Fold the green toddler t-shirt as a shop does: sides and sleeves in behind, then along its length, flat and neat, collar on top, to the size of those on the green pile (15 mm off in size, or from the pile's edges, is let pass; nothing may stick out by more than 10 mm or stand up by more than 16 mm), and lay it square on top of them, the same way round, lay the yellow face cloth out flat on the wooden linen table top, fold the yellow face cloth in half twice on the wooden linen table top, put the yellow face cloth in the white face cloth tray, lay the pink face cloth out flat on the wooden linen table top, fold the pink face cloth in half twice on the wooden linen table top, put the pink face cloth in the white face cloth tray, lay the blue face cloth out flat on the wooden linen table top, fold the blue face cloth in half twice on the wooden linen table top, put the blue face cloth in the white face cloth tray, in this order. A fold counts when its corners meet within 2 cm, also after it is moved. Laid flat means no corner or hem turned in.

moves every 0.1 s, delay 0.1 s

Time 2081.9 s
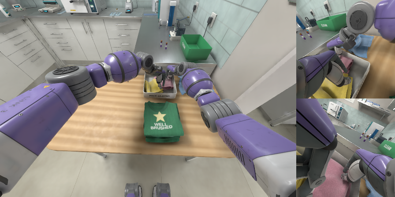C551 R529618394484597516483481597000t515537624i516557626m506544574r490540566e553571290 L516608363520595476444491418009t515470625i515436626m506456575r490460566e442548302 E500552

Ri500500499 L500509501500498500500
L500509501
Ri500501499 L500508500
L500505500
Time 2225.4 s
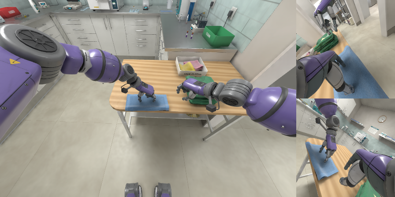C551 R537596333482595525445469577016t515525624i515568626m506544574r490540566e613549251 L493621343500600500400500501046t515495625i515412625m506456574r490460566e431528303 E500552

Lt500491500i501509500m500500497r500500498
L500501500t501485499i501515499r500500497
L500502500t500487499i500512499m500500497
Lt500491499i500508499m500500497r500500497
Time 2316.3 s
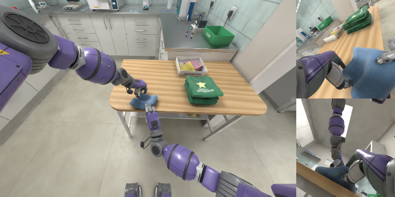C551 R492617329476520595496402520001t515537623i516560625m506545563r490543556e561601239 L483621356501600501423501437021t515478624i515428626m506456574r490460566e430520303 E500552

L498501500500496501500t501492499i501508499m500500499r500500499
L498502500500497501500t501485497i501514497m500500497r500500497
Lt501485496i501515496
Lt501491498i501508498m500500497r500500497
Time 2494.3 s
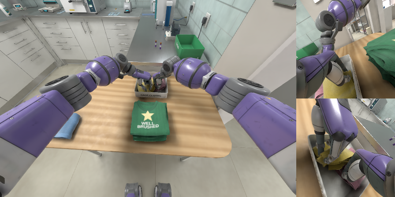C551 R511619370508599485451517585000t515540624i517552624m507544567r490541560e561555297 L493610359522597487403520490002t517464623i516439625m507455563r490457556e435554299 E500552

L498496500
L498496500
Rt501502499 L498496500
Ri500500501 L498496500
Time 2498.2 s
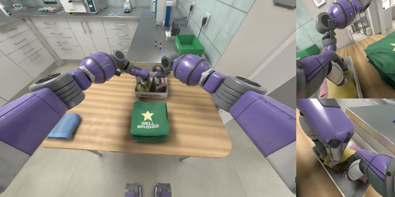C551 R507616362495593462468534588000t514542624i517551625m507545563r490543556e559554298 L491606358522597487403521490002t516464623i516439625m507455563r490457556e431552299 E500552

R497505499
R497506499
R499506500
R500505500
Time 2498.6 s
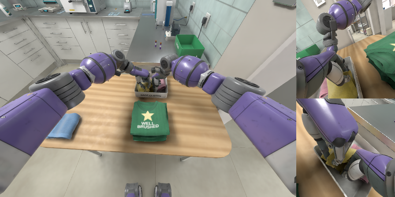C551 R506618362495593462468534588000t514542624i517551625m507545563r490543556e559555297 L491606358522597487403521490002t516464623i516439625m507455563r490457556e431552299 E500552

R500505500
R499504500
hold
R500501500
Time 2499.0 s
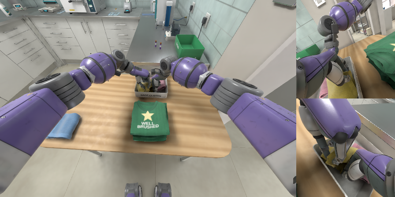C551 R505620362495593462468534588000t514542624i517551625m507545563r490543556e558556297 L491606358522597487403521490002t516464623i516439625m507455563r490457556e431552299 E500552

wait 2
R500501500
hold
R500502499
hold
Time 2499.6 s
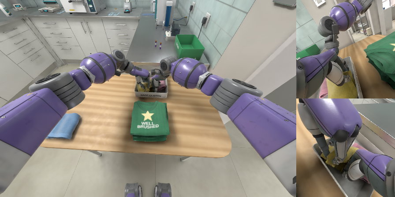C551 R506620362495593462468534588000t514542624i517551625m507545563r490543556e558556297 L491606358522597487403521490002t516464623i516439625m507455563r490457556e431552299 E500552

R500502499
hold
R500502500
hold
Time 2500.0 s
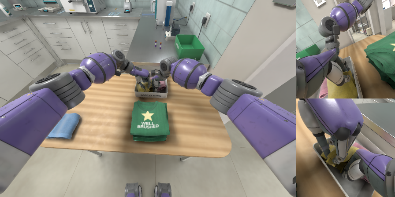C551 R506621361495593462468534588000t514542624i517551625m507545563r490543556e558556297 L491606358522597487403521490002t516464623i516439625m507455563r490457556e431552299 E500552

R499502499
hold
R500501499
R500501499
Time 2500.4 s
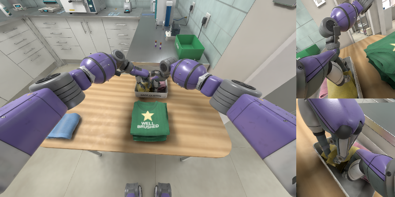C551 R505622361495593462468534588000t514542624i517551625m507545563r490543556e558557297 L491606358522597487403521490002t516464623i516439625m507455563r490457556e431552299 E500552

R500502499
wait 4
R501502500
R503503500
R504503500
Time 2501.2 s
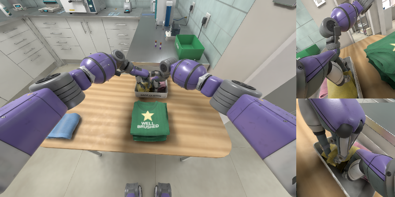C551 R505622361495593463468534588000t514541624i517551624m507545563r490543556e558557297 L491606358522597487403521490002t516464623i516439625m507455563r490457556e431552299 E500552

R505503500
R506503500
R506503500
R506503500
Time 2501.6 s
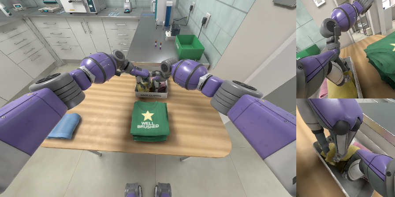C551 R507622361495593463468534588000t514541624i517550624m507545563r490543556e559557297 L491606358522597487403521490002t516464623i516439625m507455563r490457556e431552299 E500552

R506503500
R506503500
R506503500i502488495
R506504500
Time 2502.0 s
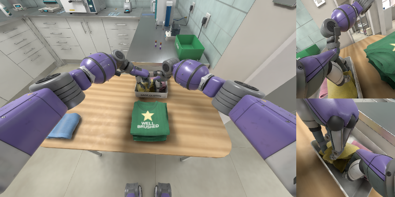C551 R508622361495593463468534588000t514541624i517550624m507545562r490543556e560557296 L491606358522597487403521490002t516464623i516439625m507455563r490457556e431552299 E500552

R506504500
R506504500
R507504500
R506504500
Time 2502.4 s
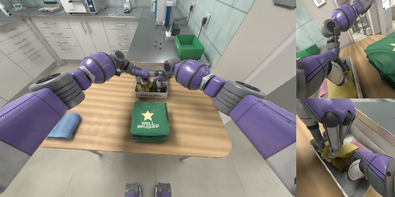C551 R510622362495593463468534588000t514541624i517550624m507545562r490543556e561557296 L491606358522597487403521490002t516464623i516439625m507455563r490457556e431552299 E500552

hold
hold
hold
R501497500
R501492499t503516494
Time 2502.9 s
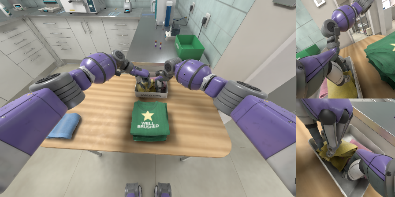C551 R511622362495593463468534588000t514541624i517550624m507545562r490543556e561557296 L491606358522597487403521490002t516464623i516439625m507455563r490457556e431552299 E500552

R498484499505498499500
R494480498510496498500
R490484499509496498500
R488494499
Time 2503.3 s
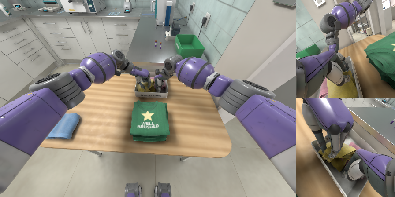C551 R510616361498596471465527590000t514541624i517551625m507545562r490543556e565555295 L491606358522597487403521490002t516464623i516439625m507455563r490457556e431552299 E500552

R487500500
R488501501t503512496i502490496m500501499r500501499
R492500501t502509497i501493498
R497500500t502515495i502488495m500500501r501500500
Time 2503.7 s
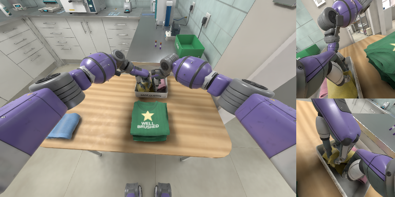C551 R505615361499596472465526590000t514541624i517551625m507545562r490543556e563555296 L491606358522597487403521490002t516464623i516439625m507455563r490457556e431552299 E500552

Rt503515494i503486494r500500501
Rt503516494i503486494m500500501
hold
hold
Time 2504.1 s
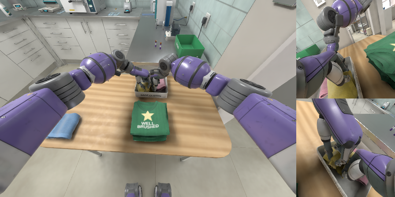C551 R504615362499596472465526590000t515543624i521550625m507545563r490544556e562555296 L491606358522597487403521490002t516464623i516439625m507455563r490457556e431552299 E500552

R498502500
R497504500500500501500
R496505500
R497505501
R498505501
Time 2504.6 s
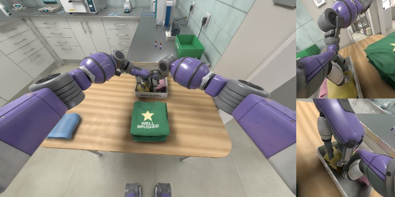C551 R503617362498596471464526590000t515543624i521551625m507545563r490544556e561556296 L491606358522597487403521490002t516464623i516439625m507455563r490457556e431552299 E500552

R499506501
R500507501
R499507501
R499506501
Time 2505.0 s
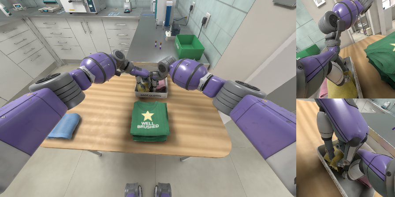C551 R503619362498596472464526590000t515543624i521551625m507545563r490544556e560557296 L491606358522597487403521490002t516464623i516439625m507455563r490457556e431552299 E500552

hold
hold
hold
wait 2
R500501499
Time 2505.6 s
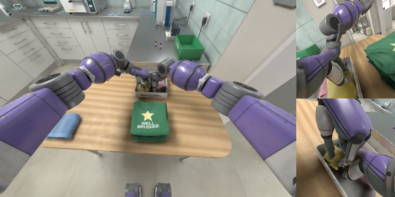C551 R503620362498596472464526590000t515543624i521551625m507545563r490544556e559557296 L491606358522597487403521490002t516464623i516439625m507455563r490457556e431552299 E500552

R500502499
hold
R500502500
R500502500
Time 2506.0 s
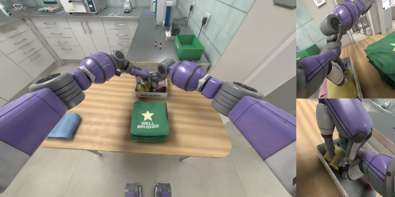C551 R503621362498596472464526590000t515543624i521550625m507545563r490544556e559558296 L491606358522597487403521490002t516464623i516439625m507455563r490457556e431552299 E500552

hold
R500502499
hold
hold
R500502500
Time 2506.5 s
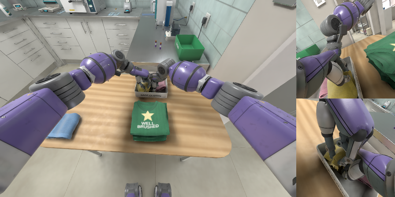C551 R503621362498596472464526590000t514543624i521550625m507545563r490544556e559558296 L491606358522597487403521490002t516464623i516439625m507455563r490457556e431552299 E500552

hold
R500502499
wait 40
R500503500
R502503500
R503503500
R505502500
R506503500
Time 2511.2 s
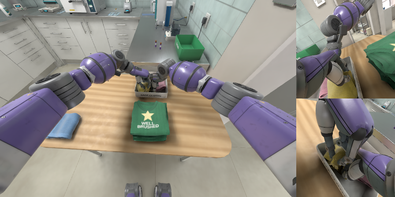C551 R503621362498596472464525590000t514543624i521550625m507545563r490544556e559558296 L491606358522597487403521490002t516464623i516439625m507455563r490457556e431552299 E500552

R506503500
R506503500
R506503500
R506503501
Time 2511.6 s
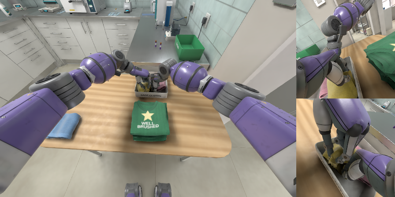C551 R505621362498596472464525590000t514543624i521550625m507545563r490544556e561558296 L491606358522597487403521490002t516464623i516439625m507455563r490457556e431552299 E500552

R506503501
R507503501
R507503500
R506503500
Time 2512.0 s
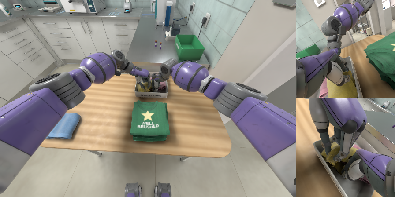C551 R506621363497596472464525590000t514543624i521550625m507545563r490544556e562558295 L491606358522597487403521490002t516464623i516439625m507455563r490457556e431552299 E500552

R506503500
R506504501
hold
R504503500
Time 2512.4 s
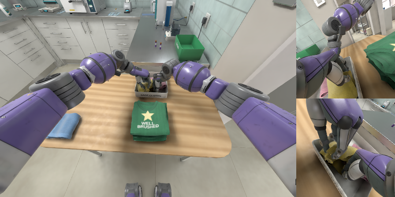C551 R508621363497596472464525590000t514543624i521550625m507545563r490544556e563558295 L491606358522597487403521490002t516464623i516439625m507455563r490457556e431552299 E500552

hold
hold
hold
R501500500
R502500500
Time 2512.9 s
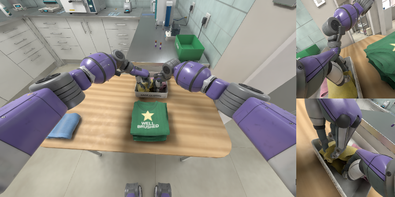C551 R509621363498596472464525590000t514543624i521550625m507545563r490544556e563558295 L491606358522597487403521490002t516464623i516439625m507455563r490457556e431552299 E500552

R502500500
R502499500
R502498500
R502496500
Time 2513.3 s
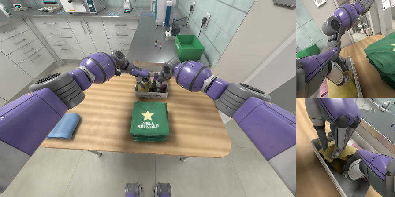C551 R509621362498596472464526590000t514543624i521550625m507545563r490544556e563558295 L491606358522597487403521490002t516464623i516439625m507455563r490457556e431552299 E500552

R503493500
R504489500
R504487500
R505487501
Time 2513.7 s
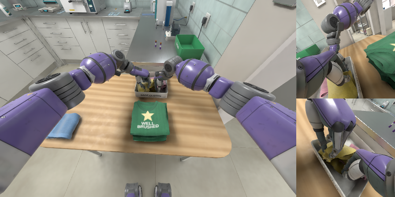C551 R511618362498596472464526590000t514543624i521550625m507545563r490544556e565557295 L491606358522597487403521490002t516464623i516439625m507455563r490457556e431552299 E500552

R506487503
R508485506
R509484507
R509484508501499501500t502507498i497495498m500500498r500501498
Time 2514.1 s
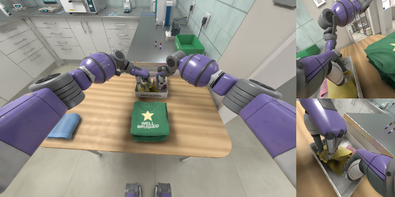C551 R513612364498596472464526590000t514543624i521550625m507545563r490544556e567555295 L491606358522597487403521490002t516464623i516439625m507455563r490457556e431552299 E500552

R508488507505495502500t501502499i496499499m500499500r500499500
R507490506509491503500i498499499m500499502r500498502
R507493505512489504500m500499504r500498504
R507494506513489504500m500499504
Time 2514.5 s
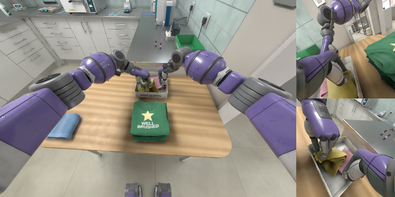C551 R517606368497598482454514588000t513542624i518552625m507544564r490542557e572553294 L491606358522597487403521490002t516464623i516439625m507455563r490457556e431552299 E500552

R507494506513489504500r500499502
R507493506513489505500m500500502
R507494505513489505500r500500501
R507495506513489505500t501503499
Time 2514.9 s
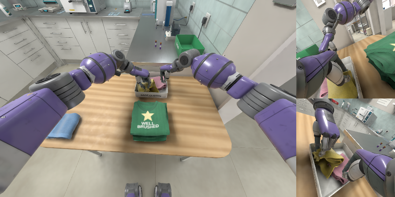C551 R519604370493600498442498582000t513542624i518552625m507544567r490541559e577555291 L491606358522596487403521490002t516464623i516439625m507455563r490457556e431552299 E500552

R506494506513489504500r500500501
R506495505512490504500e510502493
R504497503508493503500
R502499502
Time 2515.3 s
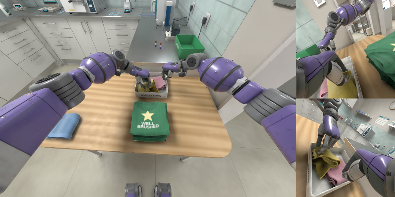C551 R521602373486598514431480570000t513542624i518552625m507544568r490541560e582557286 L491606358522597487403521490002t516464623i516439625m507455563r490457556e431552299 E500552

hold
hold
L502500502501499498500
L503500504501499496500
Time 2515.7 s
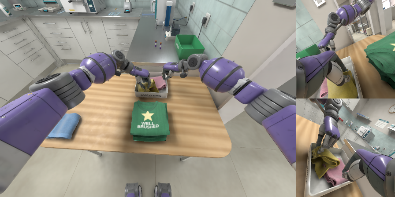C551 R521602373485598514431480569000t513542624i518552625m507544568r490541560e582557286 L491606358523596487403521490002t516464623i516439625m507455563r490457556e431552299 E500552

L504501505501499495500
L504501505501499495500
L504501505501498496500
L504501505501498496500t500489497
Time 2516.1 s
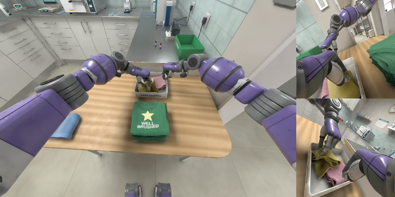C551 R521602373486598514431480569000t513542624i518552625m507544568r490541560e582557286 L493606361529595489405528489001t516464623i516439625m507455563r490457556e433553299 E500552

Rt501502499 L504501505501499495500
L504500505501499495500
L504501504502498495500i502515495
L503502504502498495500
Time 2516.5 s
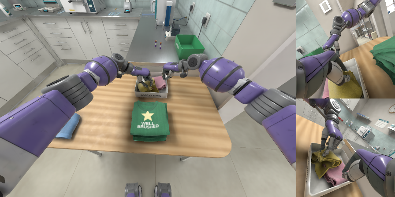C551 R521602373486598514431480569000t513541624i518552625m507544568r490541560e582557287 L495606363535593490407534487001t516463623i516439625m507455563r490457556e436554299 E500552

L503503503502498494500
L504502503502498494500t500489496
L504502503502498494500
L504502503502498494500
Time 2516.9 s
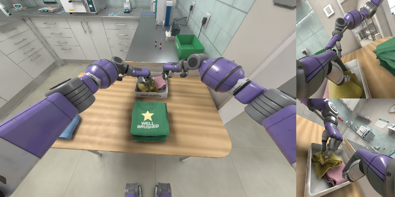C551 R521602373486598514431480569000t513541624i518552625m507544568r490541560e582557287 L497607364544590495411543486000t516463623i516440625m507455563r490457556e438557298 E500552

Rt502503499 L504503503502498494500
L503503503502498494500
L502501502502499496500
Rt501503499
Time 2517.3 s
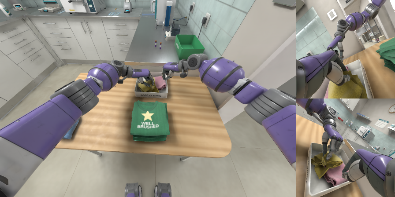C551 R521602373486598514431480569000t514541623i518552625m507544568r490541560e582557287 L498608365551586498415550485000t516462623i515439625m507455563r490457556e440558298 E500552

hold
hold
L500502499
L500504497500500499500
L500505496500500498500
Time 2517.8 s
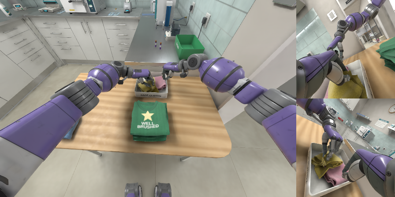C551 R521602373486598514431480569000t514541623i518552625m507544568r490541560e582557287 L498608365551586498415550485000t516462623i515439625m507455563r490457556e440559298 E500552

L500505495500500498500
L501505495500500498500
L500505496500500498500
L501505496500501498500
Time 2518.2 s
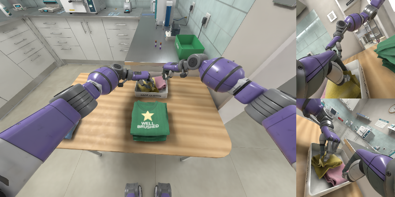C551 R521602373486598514431480569000t514541623i518552625m507544568r490541560e582557287 L499610363553585498416552485000t516462623i515439625m507455563r490457556e438561296 E500552

L501506497500501498500
L502506497499501498500
L501506498499501498500
L501506498499501498500
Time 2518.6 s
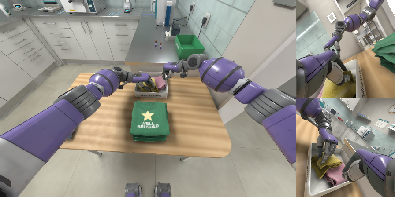C551 R521602373486598514431480569000t514541623i518552625m507544568r490541560e582557287 L499613362555583497417555486000t516462623i515439625m507455563r490457556e440562296 E500552

L501506497499501499500
hold
hold
hold
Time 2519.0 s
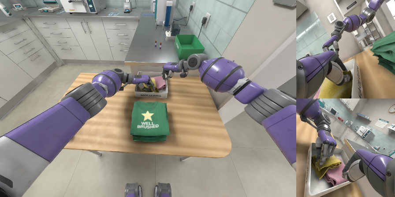C551 R521602373486598514431480569000t514541623i518552625m507544568r490541560e582557287 L500614361556582496418556486000t516462623i515439625m507455563r490457556e446561297 E500552

L499502500499500501500
L498503500498500503500
L498504499498501506500e498499501
L498504499498501508500
L498505499498501508500
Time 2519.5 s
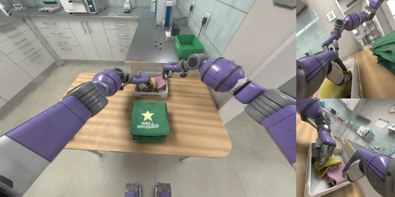C551 R521602373486598514431480569000t514541623i518552625m507544568r490541560e582557287 L499615361553585494416552485000t516462623i515439625m507455563r490457556e447560297 E500552

L498505499498501508500
L500505499498501508500
L500503500499501506500
L499502500
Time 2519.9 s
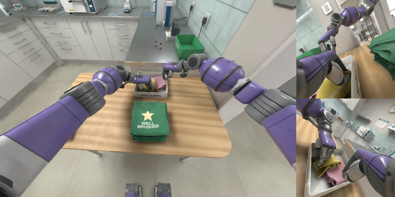C551 R521602373486598514431480569000t514541623i518552625m507544568r490541560e582557287 L498617360542590491410540485000t516463623i516440625m507455563r490457556e445559298 E500552

hold
hold
L502500500
L503500500t500492498i502511497m500500502r500500502
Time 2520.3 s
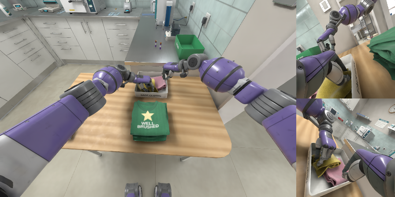C551 R521602373486598514431480569000t514541623i518552625m507544568r490541560e582557287 L498617360541591490409539486000t516463623i516440625m507455563r490457556e446559298 E500552

L503500501t499500500i501503499m500500504r500501505
L503500501t499506501i499497500m500501510r500500507
L503499501t499508501i499495500m500501506r500503507
L503499500r500502506
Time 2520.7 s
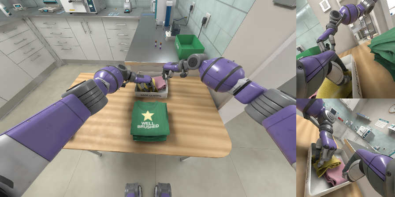C551 R521602373486598514431480569000t514541623i518552625m507544568r490541560e582557287 L499617361541591490409539486004t516466624i516438625m507456567r490458561e448558298 E500552

R500500500 L502499500t499509500i499495500m499500502
L502500500i500496500
L502500500t499510500i500496500m500500502
L503499501t499509500m500500502
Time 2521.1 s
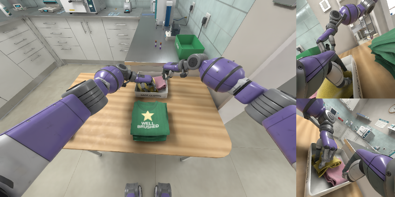C551 R521602373486598514431480569000t514541623i518552625m507544568r490541560e582557287 L500617361541591490409539486013t515473624i515432625m506456572r490460566e447558298 E500552

Lt500510500i500497500
L502499500t500510500i500496500
L502500500t500508501e506497501
L502500500t500508501i500496500
